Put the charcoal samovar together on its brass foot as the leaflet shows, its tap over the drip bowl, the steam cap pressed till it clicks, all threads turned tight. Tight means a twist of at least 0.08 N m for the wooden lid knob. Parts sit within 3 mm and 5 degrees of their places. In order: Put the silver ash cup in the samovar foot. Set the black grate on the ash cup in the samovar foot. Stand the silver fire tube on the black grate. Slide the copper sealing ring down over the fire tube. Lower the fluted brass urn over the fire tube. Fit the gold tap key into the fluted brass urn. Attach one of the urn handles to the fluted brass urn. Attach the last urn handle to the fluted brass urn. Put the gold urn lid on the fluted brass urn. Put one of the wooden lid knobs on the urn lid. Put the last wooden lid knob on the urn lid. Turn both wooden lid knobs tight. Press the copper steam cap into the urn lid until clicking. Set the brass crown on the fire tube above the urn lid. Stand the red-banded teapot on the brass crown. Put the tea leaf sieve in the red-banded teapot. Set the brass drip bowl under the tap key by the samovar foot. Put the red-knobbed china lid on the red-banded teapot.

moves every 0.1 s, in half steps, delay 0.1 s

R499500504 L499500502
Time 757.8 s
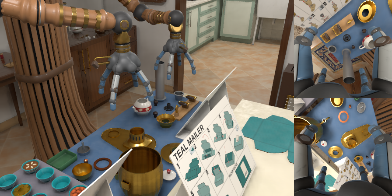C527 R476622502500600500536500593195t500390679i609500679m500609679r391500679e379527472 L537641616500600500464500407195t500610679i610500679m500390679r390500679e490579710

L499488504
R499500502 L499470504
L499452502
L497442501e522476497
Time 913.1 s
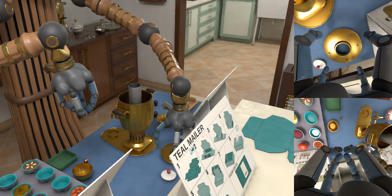C527 R443617463515597522597482516013t500484679i517500679m500517679r484500679e332580446 L532687505500600500523500597169t500595679i595500679m500406679r406500679e501587600

hold
hold
hold
hold
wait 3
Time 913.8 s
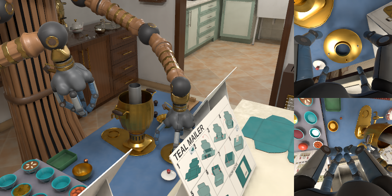C527 R443617463515596522597482516013t500484679i517500679m500517679r484500679e332580446 L532688505500600500523500597169t500595679i595500679m500406679r406500679e501587600

hold
L499514504500492500500
L499528504500486500500
L497536503500486500500
L497536503498490499500
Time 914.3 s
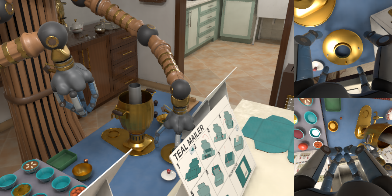C527 R443617463515596522597482516013t500484679i517500679m500517679r484500679e332580446 L532691505500600500518500598169t500595679i595500679m500406679r406500679e500588599

L499536504
L499530504
L499518504501500498500
hold
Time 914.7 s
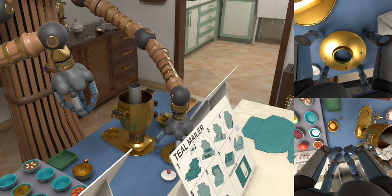C527 R443617463515597522597482516013t500484679i517500679m500517679r484500679e332580446 L532698505500600500513500599169t500595679i595500679m500406679r405500679e496592597

Lt500493500i496500500m500504500r505500500
Lt500488500i490500500m500510500r511500500
Lt500488500i489500500m500511500r512500500
L499504504i488500500m500512500r512500500
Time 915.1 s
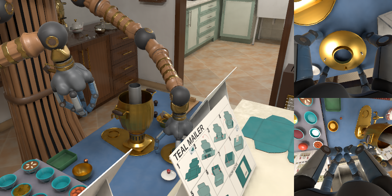C527 R443617463515596522597482516013t500484679i517500679m500517679r484500679e332580446 L532698505500600500513500599158t500587679i592500679m500410679r410500679e496592597

Lt500506500i487500500m500511500r511500500
Lt500502501i494500501m500507501r506500501
Lt500495501i487499502m500514501r513500501
Lt500487501i479499502m500521501r521499501
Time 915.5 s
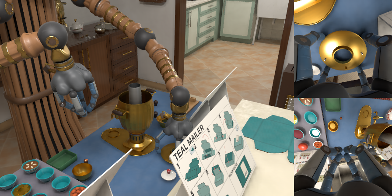C527 R443617463515596522597482516013t500484679i517500679m500517679r484500679e332580446 L532698505500600500513500599154t500588679i586501678m500415679r415501679e496592597

Li479499501
Li478499500r521499500
Li479499500
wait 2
L498498506
L498492506
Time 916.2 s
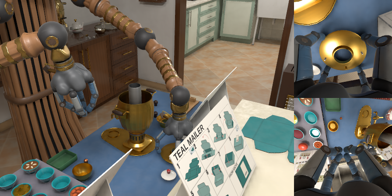C527 R443617463515596522597482516013t500484679i517500679m500517679r484500679e332580446 L532698505500600500513500599150t500585680i586501679m500416679r416501679e496592597

L499484504
L499476502
L499466502
L498458499e511476499
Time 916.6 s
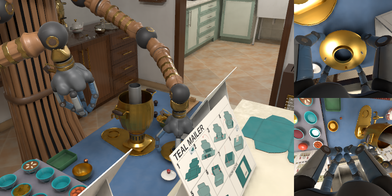C527 R443617463515596522597482516013t500484679i517500679m500517679r484500679e332580446 L532695505500600500513500599150t500586680i585501679m500416679r416501679e498591599

L499448497e513470498
L500440494499498502500e513468494
L497430491e512466495
L497420491500498500500e513462492
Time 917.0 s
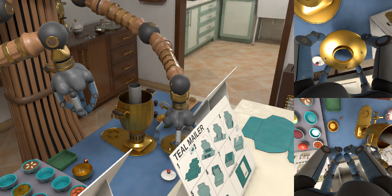C527 R443617463515596522597482516013t500484679i517500679m500517679r484500679e332580446 L532683504500600500513500599150t500586680i585501679m500416679r416501679e501586600

L494414492e515458494
L496412492e513458494
L495412496501498503500e510460495
L491412501e511458497
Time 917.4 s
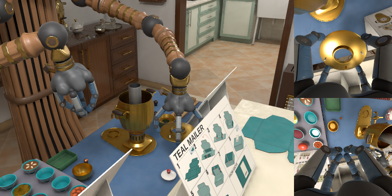C527 R443617463515596522597482516013t500484679i517500679m500517679r484500679e332580446 L531664501500600500512500599150t500586680i585501679m500416679r416501679e506577602

L490412505500498500500e516454503
L489412507500498500500
L486414512500498500500
L482416517
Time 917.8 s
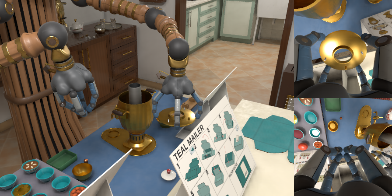C527 R443617463515596522597482516013t500484679i517500679m500517679r484500679e332580446 L528645502501600500510500600150t500586680i585501679m500417679r416501679e510568605

L478418522501496503500e513460511
L475420525e514456515
L471424531
L463428536502498501500
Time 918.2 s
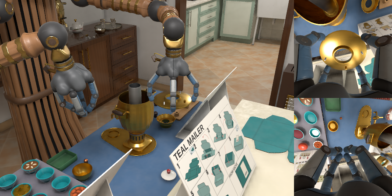C527 R443617463515596522597482516013t500484679i517500679m500517679r484500679e332580446 L524628506501600500508500600150t500586680i585501679m500417679r417501679e514560610

L455434540500496500500
L446446543499496502500
L439458545501496503500e510488528
L433470545501496503500e508490526
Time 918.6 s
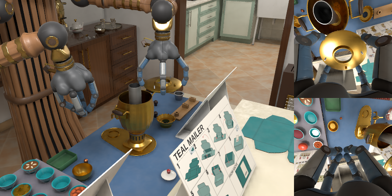C527 R443617463515596522597482516013t500484679i517500679m500517679r484500679e332580446 L513614515501600499505501600150t500586680i585501679m500417679r417501679e517556618

L425484543e505496516
L424498538501498503500e503506511
L429506530501496503500e501508504
L438512524
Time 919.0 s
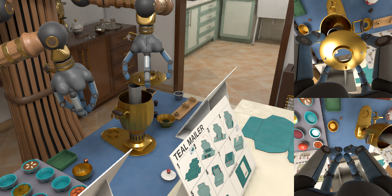C527 R443617463515596522597482516013t500484679i517500679m500517679r484500679e332580446 L498611523501600499503501600150t500586680i585501679m500417679r417501679e519555624

L448514519
L458512514
L470510509
L479508508502498501500
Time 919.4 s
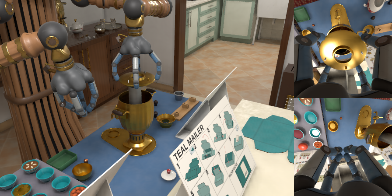C527 R443617463515596522597482516013t500484679i517500679m500517679r484500679e332580446 L487614526501600500502500600150t500586680i585501679m500417679r417501679e519558625

hold
L495500503
L499498502499500502500
hold
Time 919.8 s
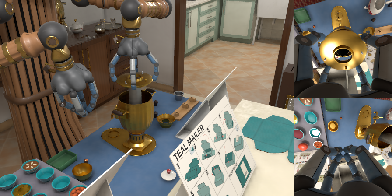C527 R443617463515596522597482516013t500484679i517500679m500517679r484500679e332580446 L485615526500600500501500600150t500586680i585501679m500417679r417501679e518559624

hold
R504500501 L504500501 B498500500
R509500497 L509500497 B495500500
R513500494 L513498494 B491500500
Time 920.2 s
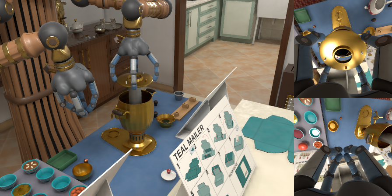C527 R443617463514596522597482516013t500484679i517500679m500517679r484500679e332580446 L486615526500600500501500600150t500586680i585501679m500417679r417501679e518559624

R515498492 L515496492 B489500500
R518498491 L518498491e499490491 B488500500
R520500490 L518500489e499490491 B487500500
R518502489 L518500489 B488500500
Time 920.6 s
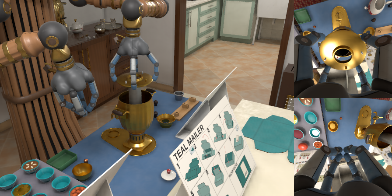C527 R443617463514596522597482516013t500484679i517500679m500517679r484500679e332579448 L485615526500600500501500600150t500586680i585501679m500417679r417501679e514558626

R515500492 L513498494 B491500500
R510500495 L509498497 B494500500
hold
hold
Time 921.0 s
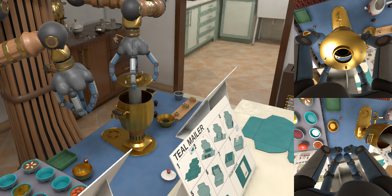C527 R443617463514596522597482516013t500484679i517500679m500517679r484500679e332578450 L485615527500600500501500600150t500586680i585501679m500417679r417501679e511557627

L499500502m501519500r520497500
hold
hold
hold
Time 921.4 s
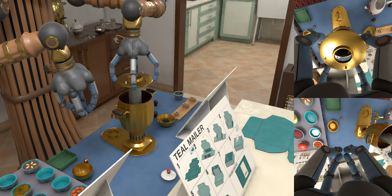C527 R443617463514596522597482516013t500484679i517500679m500517679r484500679e332578450 L485615526500600500501500600150t500586680i586501679m500416679r417500679e511558627

hold
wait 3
Li480498500m500519500r520499500
L499506504
L499524504
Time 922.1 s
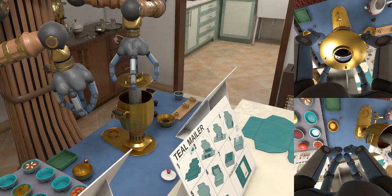C527 R443617463515596522597482516013t500484679i517500679m500517679r484500679e332578450 L485615526500600500501500600150t500586680i586501679m500416679r417500679e511557627

L499536504500498500500
L499536504
L499532504
L499526504498500499500
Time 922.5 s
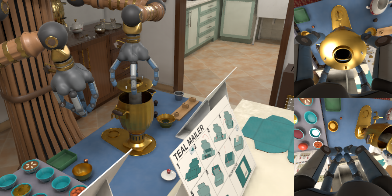C527 R443617463515596522597482516013t500484679i517500679m500517679r484500679e332578450 L485622526500600500500500600150t500586680i586501679m500416679r417501679e510561627

L499524504
L499526502e498508499
L499530502e497506495
L499530502
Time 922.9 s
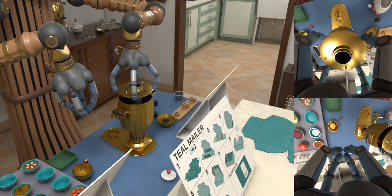C527 R443617463515596522597482516013t500484679i517500679m500517679r484500679e332578450 L485628526500600500500500600150t500586680i586501679m500416679r417501679e510565628

L499528504
L501524504
L501518504
L499508504
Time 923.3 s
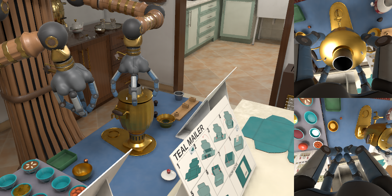C527 R443617463515596522597482516013t500484679i517500679m500517679r484500679e332578450 L485634526500600500500500600150t500586680i586501679m500416679r417501679e509568628

hold
L499498502
Li480497500m499519500
hold
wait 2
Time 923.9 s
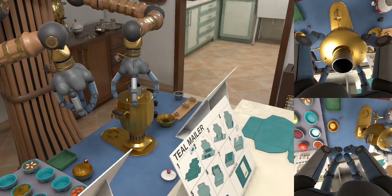C527 R443617463515596522597482516013t500484679i517500679m500517679r484500679e332578450 L485635526500600500500500600150t500586680i585501679m500416679r417501679e509569628

L501498504
hold
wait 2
L499502504t500492500i484499500m500515500r516499500
Lt500497500i494500500m500506500r506500500
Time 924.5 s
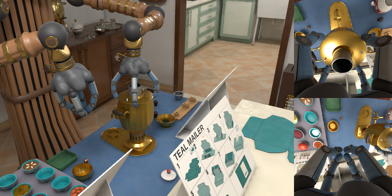C527 R443617463515596522597482516013t500484679i517500679m500517679r484500679e332578450 L485635526500600500500500600150t500586680i586501679m500416679r417501679e509568629

Lt500501500i501500500m500499500r499500500
Lt500501500i501500500m500499500r499500500
Lt500502500i502500500m500498500r498500500
Lt500502500i502500500m500498500r498500500
Lt500505500i505500500m500495500r494500500
Lt500509499i510499500m500490500r489499500
Li508499500r491499500
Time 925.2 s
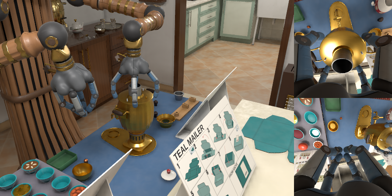C527 R443617463515596522597482516013t500484679i517500679m500517679r484500679e332578450 L485635527500600500500500600156t500588680i588501679m500413679r413501679e509569629

hold
hold
Lr499500500
hold
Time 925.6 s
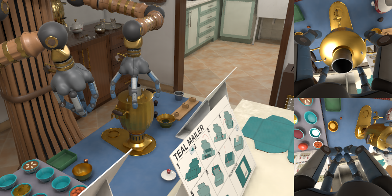C527 R443617463515596522597482516013t500484679i517500679m500517679r484500679e332578450 L485635527500600500500500600173t500597679i597500679m500404679r404500679e509569629

hold
L499498502
L499480502
L501458504t500497500i498500500m500501500r502500500
L505446512500498500500t500491500i493500500m500507500r507500500
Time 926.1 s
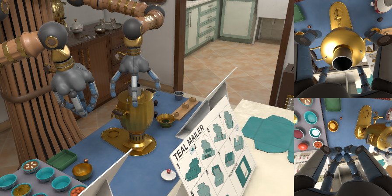C527 R443617463515596522597482516013t500484679i517500679m500517679r484500679e332578450 L485632526500600500500500600173t500597679i597500679m500404679r403500679e509568628

L514444521t500488500i489500500m500511500r512500500e510466514
L531452540501496503500t500490500i489500500m500511500r512500500e514468534
L548462558501494503500t500494500i488500500m500511500r512500500e514482553
L561478572501492503500t500496500i488500500m500511500r512500500e514490568
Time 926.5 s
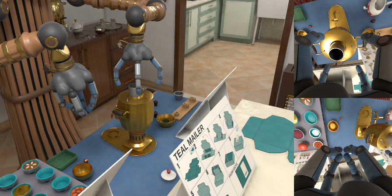C527 R443617463515596522597482516013t500484679i517500679m500517679r484500679e332578450 L490621532499600500497500600151t500585679i586500679m500415679r415500679e512562633

L565492578501492503500t500496500i488500500m500511500r512500500e511496575
L564508580501492503500t500494500i488500500m500511500r512500500e507504576
L560522581501492503500t500492500i488500500m500512500r512500500e502512577
L552538580503494503500t500491500i488500500m500512500r512500500e498520571
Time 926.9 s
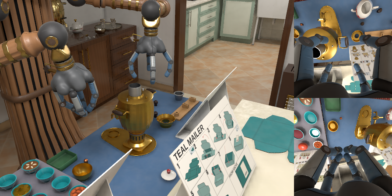C527 R443617463515596522597482516013t500484679i517500679m500517679r484500679e332578450 L504620549498600500491500600132t500579679i572500679m500427679r429500679e514561650

L546550578503494503500t500491500i488500500m500512500r512500500e494526570
L539562574502492501500t500490500i488500500m500512500r512500500e490530568
L531570571502492501500t500488500i488500500m500512500r512500500e487536561
L520576568502494501500t500488500i488500500m500513500r512500500e483538558
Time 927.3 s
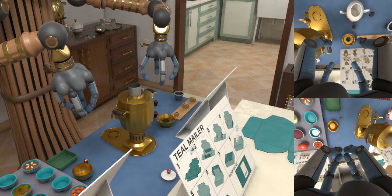C527 R443617463515596522597482516013t500484679i517500679m500517679r484500679e332578450 L514632565496600501486498599107t500568679i558500679m500441679r443500679e513567667

L511580564502496501500t500488500i488500500m500513500r512500500e481542553
L502584559500496500500t500488500i488500500m500513500r512500500e478544548
L495588555500494500500t500488500i487500500m500513500r513500500e477542545
L488590551502494501500t500488500i487500500m500513500r513500500e477540539
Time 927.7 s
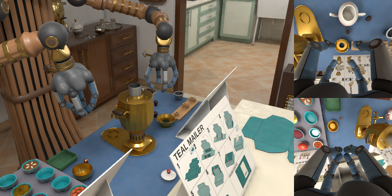C527 R443617463515596522597482516013t500484679i517500679m500517679r484500679e332578450 L516649579495600501483498598076t500552679i544500679m500456679r457500679e508577680

L483588547t500488500i487500499m500513499r513500499e474544534
L480584542500496500500t500488500i489500499m500508499r506500499e476540530
L477578537t500488500i494500500m500506500r506500500
L481558527500498500500t500488500i496500500m500504500r504500500
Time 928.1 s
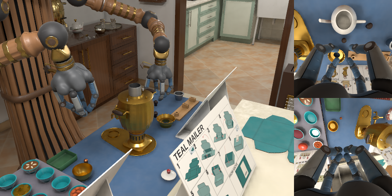C527 R443617463515596522597482516013t500484679i517500679m500517679r484500679e332578450 L512668588494600502479497598048t500537679i530500679m500469679r469500679e502586689

L484538516t500498499i496500499m500505499r505500499
L491520508t500499500i498500500m500502500r502500500
Lt500499500i499500500m500501500r501500500
Lt500492498i493500497m500507497r507500497
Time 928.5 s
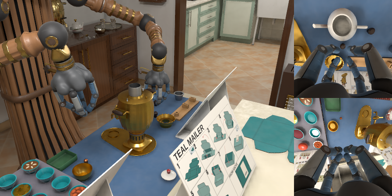C527 R443617463515597522597482516013t500484679i517500679m500517679r484500679e332578450 L510676591494600502479497598039t500531679i526500678m500473679r473500679e499591692

Lt500499500i501500500m501500500r501500500
Lt500499500i499500500m500501500r501500500
Lt500497499i495500498m500505498r505500498
Lt500501500i501500500m500499500r499500500
Lt500500501i503500501m500498501r497500501
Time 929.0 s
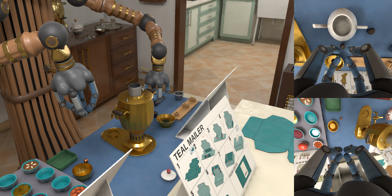C527 R443617463515597522597482516013t500484679i517500679m500517679r484500679e332578450 L510676591494600502479497598032t500527678i524500678m500476678r476500678e499591692

Lm500495502
hold
hold
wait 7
L497520501
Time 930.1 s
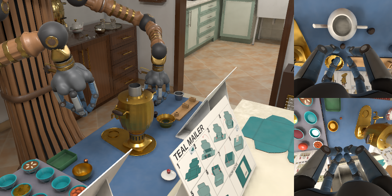C527 R443617463515597522597482516013t500484679i517500679m500517679r484500679e332578450 L510676591494600502479497598034t500527679i527500679m500473679r473500679e499591692

L496540501
L496552501500498500500
L497554501
L496552501500500500500e495516488
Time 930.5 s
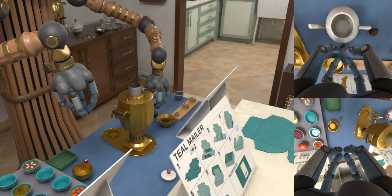C527 R443617463515597522597482516013t500484679i517500679m500517679r484500679e332578450 L509683591493600502478497598034t500527679i527500679m500473679r473500679e497595691

L497546501e497512489
L497538501e494512492
L497528503
L499514502
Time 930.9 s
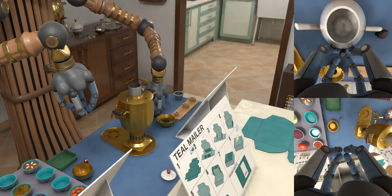C527 R443617463515597522597482516013t500484679i517500679m500517679r484500679e332578450 L509693591493600502478496598034t500527679i527500679m500473679r473500679e496599689

L499506502
hold
Lt500497500i498500500m500502500r502500500
Lt500495500i496500500m500504500r505500500
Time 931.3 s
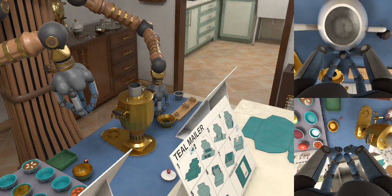C527 R443617463515597522597482516013t500484679i517500679m500517679r484500679e332578450 L509694591493600502478497598034t500527679i527500679m500474679r473500679e495600689

Lt500495500i495500500m500504500
Lt500495500i495500500m500505500r505500500
Lt500495500i495500500m500505500r505500500
Lt500494500i495500500m500505500r505500500
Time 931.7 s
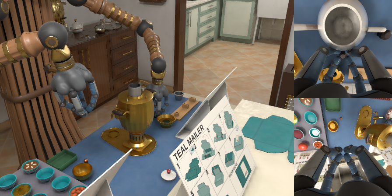C527 R443617463515597522597482516013t500484679i517500679m500517679r484500679e332578450 L509694591493600502478496598024t500521679i522500679m500478679r478500679e495600689

Lt500497498i496500498m500504498r504500498
Lt500493495i489500494m500511494r511500494
Lt500489492i483500489m500517489r517500489
L499502502t500488493i483500490m500518490r518500490
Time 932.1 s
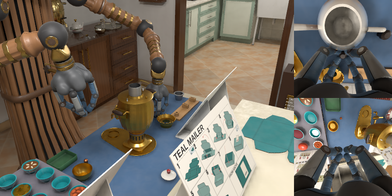C527 R443617463515597522597482516013t500484679i517500679m500517679r484500679e332578450 L509694591493600502478496598021t500520679i520500679m500479679r479500679e495599689

Lm500517490r517500490
hold
hold
L499476502
L500448500
